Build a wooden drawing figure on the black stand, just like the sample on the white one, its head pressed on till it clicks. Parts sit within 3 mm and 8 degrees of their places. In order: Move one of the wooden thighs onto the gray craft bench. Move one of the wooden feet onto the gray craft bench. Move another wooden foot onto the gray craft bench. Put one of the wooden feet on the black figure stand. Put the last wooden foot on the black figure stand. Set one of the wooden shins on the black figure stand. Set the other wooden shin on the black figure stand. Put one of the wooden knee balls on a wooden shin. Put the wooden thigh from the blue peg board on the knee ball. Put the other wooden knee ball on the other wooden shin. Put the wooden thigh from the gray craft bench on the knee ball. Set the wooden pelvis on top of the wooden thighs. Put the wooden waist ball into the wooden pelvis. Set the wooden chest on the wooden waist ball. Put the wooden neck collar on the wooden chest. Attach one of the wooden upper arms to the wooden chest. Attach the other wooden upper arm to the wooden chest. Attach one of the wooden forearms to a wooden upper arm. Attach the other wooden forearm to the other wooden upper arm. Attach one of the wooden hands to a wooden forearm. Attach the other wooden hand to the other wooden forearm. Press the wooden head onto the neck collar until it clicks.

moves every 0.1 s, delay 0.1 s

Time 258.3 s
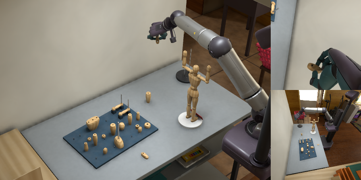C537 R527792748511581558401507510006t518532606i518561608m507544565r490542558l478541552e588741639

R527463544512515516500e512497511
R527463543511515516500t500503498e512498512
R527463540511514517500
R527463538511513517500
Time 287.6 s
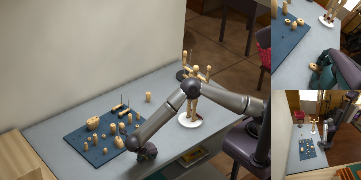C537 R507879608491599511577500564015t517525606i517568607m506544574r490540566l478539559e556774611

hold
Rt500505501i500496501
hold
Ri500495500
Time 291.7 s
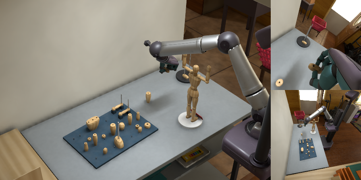C537 R538819709492599510578500563007t518531606i519561608m506544567r490542560l478540554e597738646

R536491562
R537492562
R538493561e514511524
R539494561e514514525
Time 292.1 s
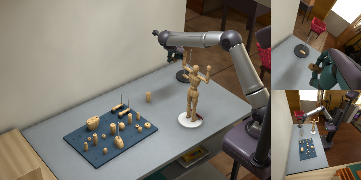C537 R550816730492599510578500562007t518531606i519561608m506544567r490542560l478540554e601740652

R540497560e514516526
R541499560e512519526
R542502559501501500500e511522527
R543506558
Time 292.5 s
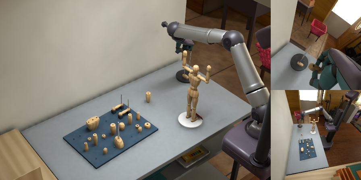C537 R563815750492599510578500562007t518531606i519561608m506544567r490542560l478540554e606745660

R542512556t500501500i500496499m500500501l501500501
R540520552t500502500i500496498m500501500
R532525542
R522528527m500500499
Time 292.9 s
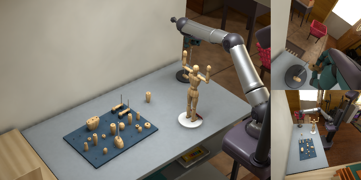C537 R576820768492599511579500562007t518531607i518561608m506544567r490542560l479540554e610754670

R511523514i501495498m500500499r500500499l500500499
R505514504i501496498r500500498
Rt500501499i501497499r500500499
R501501499m500500501
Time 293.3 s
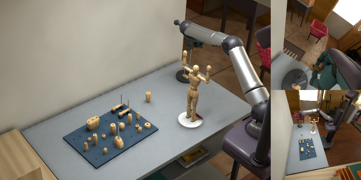C537 R580827774492599511579500562007t518531607i518561608m506544566r490542559l478540554e610760674

Rr500500501l500500501
hold
hold
R501500499499500500500
R501501499
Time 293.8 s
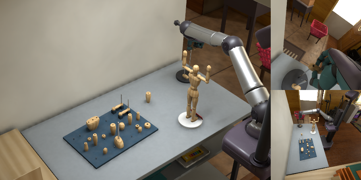C537 R581827774492599511579500562007t518531607i519561608m506544567r490542560l478540554e611760674

R502503500
R501504500
R501505499
R501505499
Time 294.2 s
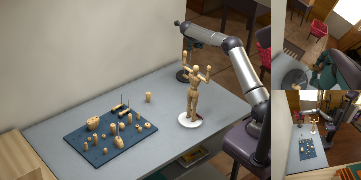C537 R581828774492599510579500562007t518531607i519561608m506544567r490542560l478540554e610761674

R501506499
R501505499
R501504499
hold
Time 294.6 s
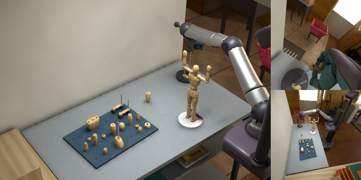C537 R581830774492599510579500562007t518531607i519561608m506544567r490542560l478540554e610762675

hold
hold
R500507499i500496498
R500515499t499502499
R500523499m500500499r500500499l501500499
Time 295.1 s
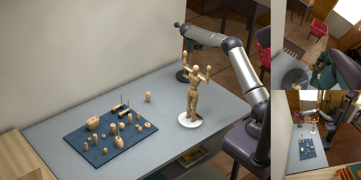C537 R581831774492599510579500562007t518531607i518561608m506544567r490542560l478540554e610762675

R501526499e501511506
R501527499
R501528499
R500527499
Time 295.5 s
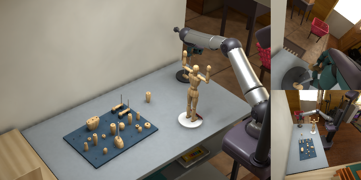C537 R581840774492599510579500562007t517531607i518561608m506544566r490541559l479540553e610765676

R500527499
R500527499
R501527499
R501528499
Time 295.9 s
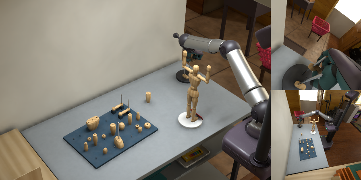C537 R581849774492599510579500562007t517531607i518561608m506544566r490541559l479540553e609769678

R501528499
R500527499
R500527499
R501527499
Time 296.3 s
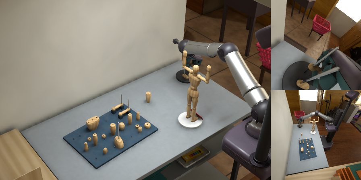C537 R581858774492599510579500562007t517531607i518561608m506544566r490541559l479540553e608773679

R501527499
R501525499
R500523499
R500515499
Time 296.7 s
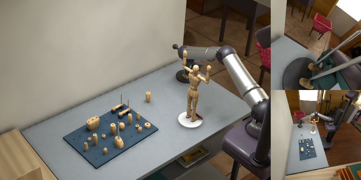C537 R581868774492599510579500562007t517531607i518561608m506544566r490541559l479540553e607779680

hold
hold
R501500499
hold
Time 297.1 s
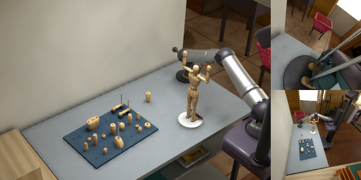C537 R581871774492599510579500562007t517531607i518561608m506544566r490541559l479540553e606781681

hold
Rt500501499i500498499
Rt501500500i500499500
Rt500498500i500502500
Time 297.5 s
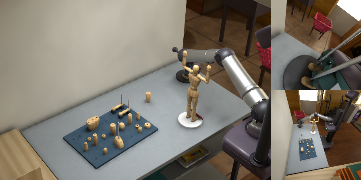C537 R581872774492599510579500562007t517531607i518561608m506544566r490541559l479540553e606781681

Rt500496500i500503499
Ri500503500
Rt500499500m500500501r500500501l500500501
Ri500501500m500499504r500500502l500500502
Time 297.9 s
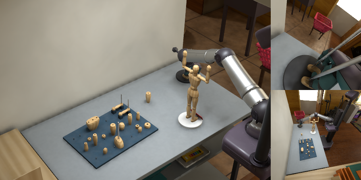C537 R581872774492599510579500562012t518527607i518565608m506544566r490541559l479540553e606781681

Rt500501500m500500505r500500503
Rm500500505r500500503l500500502
Rm500500504r500500503
Rl500500502
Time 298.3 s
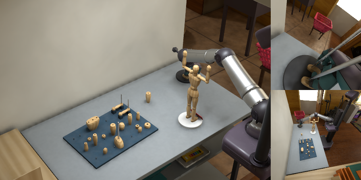C537 R581872774492599510579500562012t518528607i518565608m506544572r490541562l478540556e606781681

Rr500500502
R500498499t500499500i500501500m500500501l500500502
R500490499r500499501e504497501
R500479499r500499501
R500464499500499501500r500499501l501499501
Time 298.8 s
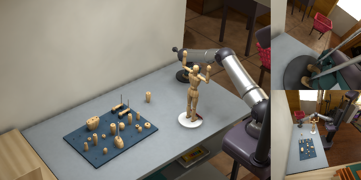C537 R581870774492599510579500562012t518527607i518566608m506543574r490541565l478540558e606781681

R500453498501498501500
R498446495501497501500
R497446493501496501500
R496453493501496501500
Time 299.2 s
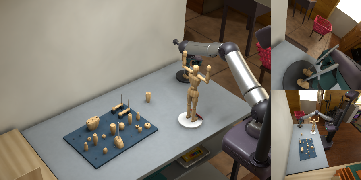C537 R580855773491599511577500563013t518527607i518566608m506543574r490540566l479539559e609772679

R496462494501497501500
R498477496
R499488498
hold
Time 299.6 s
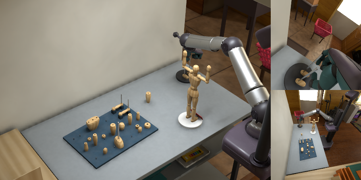C537 R579844771489599512575500566013t518527607i518566608m506543574r490540566l479539559e610762675

hold
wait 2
Rt500498504i498504506
Rt500488513i497516515
Rt500475517i497530516
